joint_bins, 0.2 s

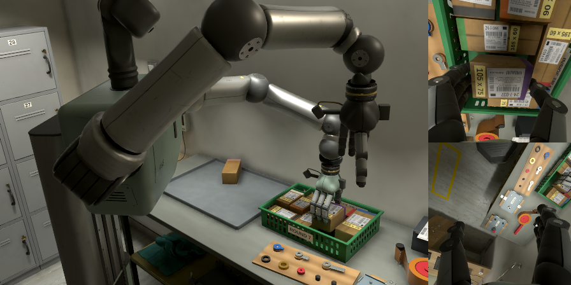R joints 134 0 -122 77 -71 49 72, 560 -1 477, 0 0 -100, 0 100 0, 126, tips 0 -75 145, 23 74 147, 0 74 147, -23 74 147. L joints 78 54 -100 79 -70 -4 -9, 544 411 107, 0 1 -100, 57 83 0, 97, tips 0 60 145, 23 -55 147, 0 -55 147, -23 -55 147. Torso joints 874. Base. Camera 430 -842 869, -19 91 -37, 98 18 -7

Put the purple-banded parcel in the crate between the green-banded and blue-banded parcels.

128 128 128 128 128 128 128 255 128 128 128 128 128 128 128 128 128 128 128 128 126 128 128 127 130 128 127 166 128 128 128 128 128 128 128 128 128 128 128 128 128 128 128 128
